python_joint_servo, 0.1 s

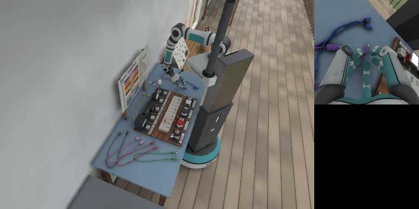R joints -27 84 90 -14 51 -74, 315 79 845, -53 -49 -70, -49 85 -22, 30, tips 0 -23 147, 22 -7 146, 14 18 147, -13 18 146, -21 -7 147. Torso joints 954. Base. Camera -788 1059 2196, 55 -35 -76, -49 -87 4
arm.servo_j([-0.476, 1.466, 1.575, -0.244, 0.896, -1.295])
arm.gripper.move(0.030)
arm.move_thumb(0.000, -0.023, 0.147)
arm.move_index(0.022, -0.007, 0.146)
arm.move_middle(0.014, 0.018, 0.147)
arm.move_ring(-0.013, 0.018, 0.146)
arm.move_little(-0.021, -0.007, 0.147)
torso.move(0.954)
base.move(0.000, 0.000, 0.000)

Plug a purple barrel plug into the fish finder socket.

arm.servo_j([-0.465, 1.484, 1.611, -0.274, 0.843, -1.279])
arm.gripper.move(0.031)
arm.move_thumb(0.000, -0.024, 0.147)
arm.move_index(0.023, -0.007, 0.147)
arm.move_middle(0.014, 0.019, 0.147)
arm.move_ring(-0.014, 0.019, 0.146)
arm.move_little(-0.022, -0.008, 0.147)
